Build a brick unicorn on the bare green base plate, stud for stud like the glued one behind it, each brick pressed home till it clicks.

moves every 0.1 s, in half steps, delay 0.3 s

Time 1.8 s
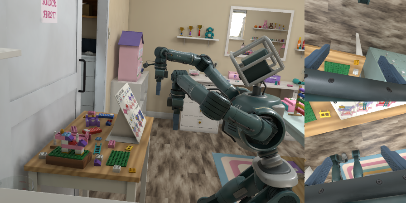C514 R517587648500600500505500600110e580546686 L536605564500600500493500400110e561561493

hold
R500496500 L500496500
R500488500e500488500 L500488500e500488500
R500478500e500476500 L500478500e500476500
R500466500e500464500 L500466500e500464500
R500458500e500460500 L500458500e500460500
R500446500e499454498 L500448500e501454502
R500448500e499454498 L500448500e501454502
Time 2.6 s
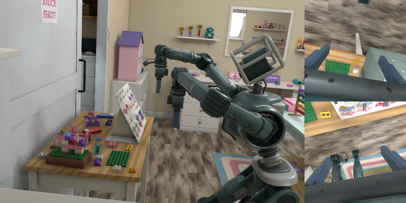C514 R517584648500600500505500600110e580543686 L536601564500600500493500400110e561559493

R500452500e499454498 L500450500e501454502
R500456500e500456500 L500456500e500456500
R500456500e500456500 L500456500e500456500
R500460500e501458502 L500460500e500458500
R500460500e500458500 L500458500e500458500
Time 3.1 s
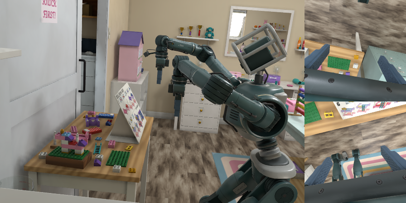C514 R516571648500600500505500600110e580532685 L536588564500600500493500400110e561547494

R500460500e500458500 L500460500e500458500
R500458500e500458500 L500458500e500458500
R500456500e500458500 L500458500e500458500
R500456500e500458500 L500458500e500458500
R500458500e500458500 L500458500e500458500
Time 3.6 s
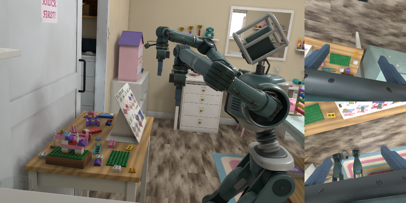C514 R517560648500600500505500600110e580521685 L536577564500600500493500400110e561536494

R500460500e500458500 L500460500e500458500
R500460500e500458500 L500460500e500458500
R500458500e500458500 L500458500e500458500
R500458500e500458500 L500458500e500458500
R500460500e501460502 L500460500e500460500
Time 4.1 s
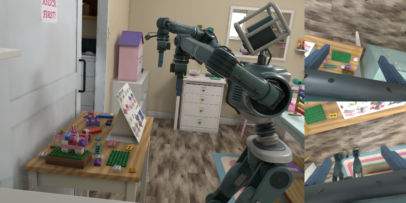C514 R516549648500600500505500600110e580510685 L536566564500600500493500400110e561525494

R500468500e499462504 L500468500e498462499
R500480500e499470504 L500478500e498470499
R500492500e501484502
R500498500
hold
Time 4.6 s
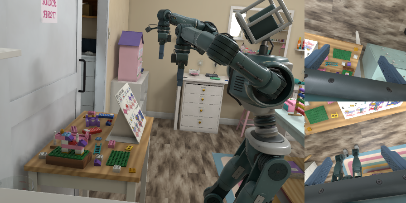C514 R517539648500600500505500600110e580499685 L536556564500600500493500400110e561514494

hold
hold
hold
B506499495
B518497486
B533495475
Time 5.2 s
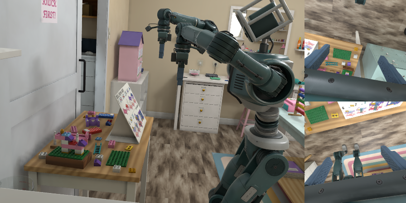C514 R517538648500600500505500600110e580497686 L536556564500600500493500400110e561512493

B546492465
B555490458
B560489454
B562489452
B560489453
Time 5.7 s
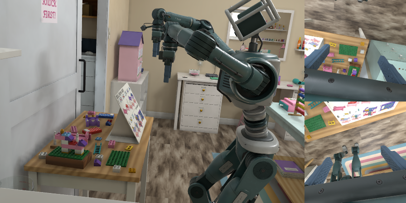C514 R507538660500600500513500599110e575497692 L520556576499600500485500401110e543512501

B555490457
B546491464
B535494473
B521496483
hold
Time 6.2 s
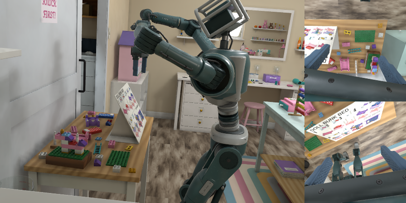C514 R490538690500600500530500596110e563497709 L489556604500600500469500405110e500512527

B501500499
hold
B502500499
B504499497
B506499496
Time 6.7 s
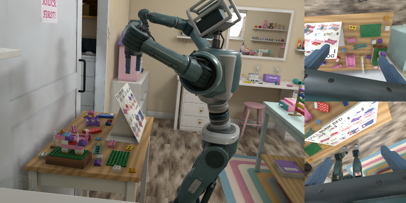C514 R488538698500600500534500594110e560497716 L483556612500600500465500406110e486512537

B506499496
B506499495
B507499494
B508499494
B509499494
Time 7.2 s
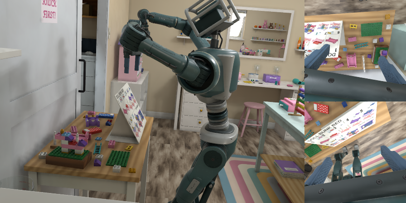C514 R487538700500600500535500594110e559497717 L481556614500600500464500407110e484512539

B509499493
B509499493
B510498493
B510498492
B511498491
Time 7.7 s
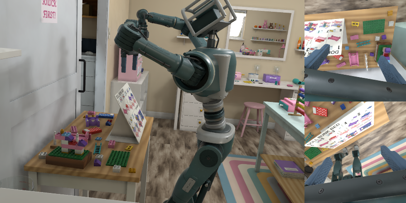C514 R485538704500600500537500593110e558497720 L477556619500600500462500407110e479512543

B511499491
B511499492
B511499492
B511498492
B511498491
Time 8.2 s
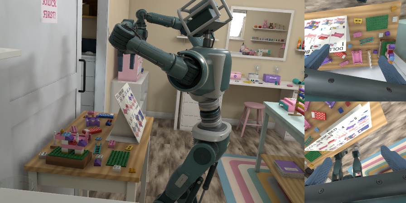C514 R483538710500600500540500592110e557497723 L473556625500600500459500409110e472512549

B510498491
B510498492
B510499493
B510499493
B509499493
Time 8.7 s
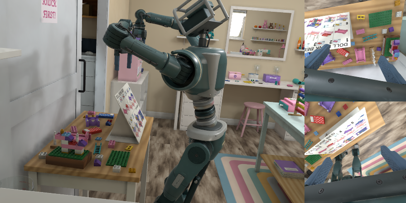C514 R482538716500600500542500591110e555497727 L468556631500600500457500410110e466512556

B509498493
B508499494
B507499494
B506499495
B506499496
